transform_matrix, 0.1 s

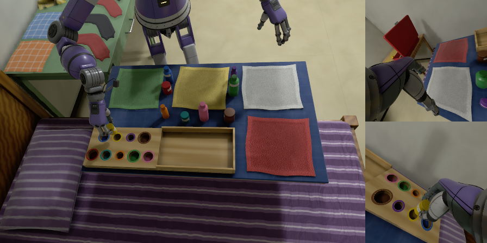R 486 -368 115, 0 1 -100, 94 -34 0, 24, tips 16 26 124, 24 66 126, 6 64 125, -10 43 56. L 363 359 243, 0 0 -100, -94 -34 0, 96, tips 15 12 123, 21 -106 124, 4 -106 125, -13 -107 122. Base. Camera 1094 -92 992, -52 2 -85, 25 96 -13
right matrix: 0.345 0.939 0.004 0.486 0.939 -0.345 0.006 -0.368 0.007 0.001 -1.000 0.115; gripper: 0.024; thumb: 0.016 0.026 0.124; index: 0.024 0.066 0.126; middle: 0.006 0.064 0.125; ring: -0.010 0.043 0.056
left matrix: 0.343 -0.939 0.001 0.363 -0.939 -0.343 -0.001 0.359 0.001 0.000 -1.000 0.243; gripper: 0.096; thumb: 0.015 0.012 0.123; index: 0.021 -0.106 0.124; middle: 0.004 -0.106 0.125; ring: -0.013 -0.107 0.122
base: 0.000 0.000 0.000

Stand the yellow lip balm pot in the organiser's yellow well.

right matrix: 0.345 0.939 0.010 0.486 0.939 -0.345 0.008 -0.368 0.011 0.007 -1.000 0.092; gripper: 0.010; thumb: 0.017 0.044 0.119; index: 0.023 0.057 0.124; middle: 0.006 0.057 0.122
